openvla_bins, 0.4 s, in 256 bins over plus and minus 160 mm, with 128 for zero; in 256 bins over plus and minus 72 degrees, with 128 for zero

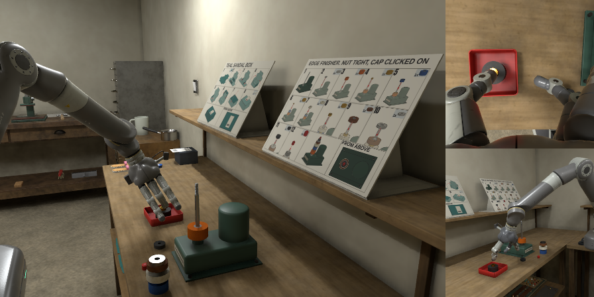R -206 187 1203, 44 83 33, 36 18 -92, 70, tips 0 -57 176, 30 125 157, 0 36 165, -30 121 160. Camera 543, 0 -97 -23

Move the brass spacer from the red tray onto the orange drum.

120 129 170 127 129 129 77 128 138 117 128 128 128 128 125 127 128 128 128
